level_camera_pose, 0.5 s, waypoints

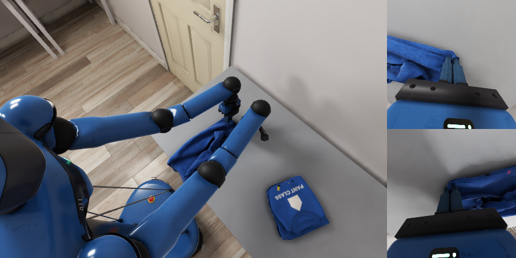R 152 969 438, -16 99 1, -78 -12 -61, 7. L 81 968 520, -3 99 -15, 78 12 62, 6. Base. Camera 985, -8 90 44, 100 9 0
R538742360484599501422488439007 L520742380497599485578512562006 B500500500

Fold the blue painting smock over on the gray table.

R537740359483599501422487439007 L519740380497599485578512562007
